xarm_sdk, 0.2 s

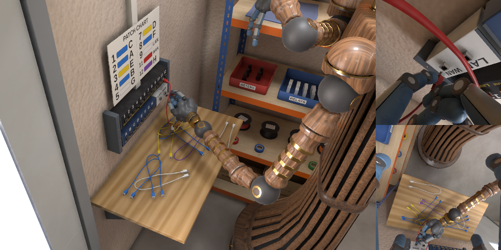R 355 -165 592, -19 15 -97, 43 90 5, 195, tips 0 -110 179, 109 0 179, 0 109 179, -109 0 179. L 759 -79 214, 78 -62 2, 62 78 3, 0, tips 0 -20 150, 13 -2 181, 0 24 107, -13 -2 182. Base. Camera 266 1226 1254, 22 -72 -66, -94 -34 5
right.set_servo_cartesian([355.3, -165.4, 592.2, 177.0, -13.9, 155.0])
right.set_gripper_position(850)
right.move_thumb(0.0, -109.7, 178.9)
right.move_index(109.4, 0.0, 179.0)
right.move_middle(0.0, 109.5, 179.0)
right.move_ring(-109.4, 0.0, 179.0)
left.set_servo_cartesian([759.1, -79.5, 214.1, 52.4, 87.9, 14.0])
left.set_gripper_position(0)
left.move_thumb(0.0, -20.0, 149.6)
left.move_index(12.9, -1.9, 181.2)
left.move_middle(0.0, 24.1, 107.0)
left.move_ring(-13.3, -2.0, 181.7)
base.move(0.0, 0.0, 0.0)

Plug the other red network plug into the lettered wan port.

right.set_servo_cartesian([355.5, -165.5, 592.2, 177.0, -13.9, 154.9])
right.move_thumb(0.0, -109.6, 178.9)
right.move_middle(0.0, 109.4, 179.0)
left.set_servo_cartesian([764.5, -81.5, 214.0, 69.2, 88.4, 31.8])
left.move_thumb(0.0, -26.0, 143.1)
left.move_index(1.0, -2.4, 174.8)
left.move_middle(0.0, 25.9, 113.5)
left.move_ring(-2.3, -1.5, 176.1)
